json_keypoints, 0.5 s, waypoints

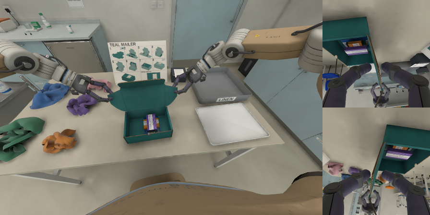R 508 -159 194, 4 69 -72, -100 -4 -8, 18, tips 0 -18 145, 0 17 146. L 512 165 194, 2 -69 -72, 100 -4 6, 17, tips 0 18 146, 0 -16 146. Base. Head -10 50. Camera 99 -13 560, 63 -11 -77, -17 -99 0
{"right": {"points": [503.7, -242.0, 280.7, 526.9, -158.4, 195.7, 489.3, -159.7, 192.5], "thumb": [0.0, -17.9, 145.5], "index": [0.0, 16.5, 145.7]}, "left": {"points": [509.9, 247.4, 280.4, 530.5, 163.8, 194.9, 493.8, 165.3, 192.5], "thumb": [0.0, 17.6, 145.5], "index": [0.0, -15.8, 145.6]}, "base": [0.0, 0.0, 0.000], "head": [-0.173, 0.874]}

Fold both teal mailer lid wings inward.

{"right": {"points": [503.3, -236.8, 274.5, 522.4, -153.3, 189.2, 493.3, -154.3, 186.6], "thumb": [0.0, -12.5, 145.5], "index": [0.0, 12.4, 146.3]}, "left": {"points": [509.8, 241.9, 274.6, 528.0, 158.4, 188.9, 496.3, 159.6, 186.8], "thumb": [0.0, 15.0, 145.8], "index": [0.0, -12.7, 146.7]}}
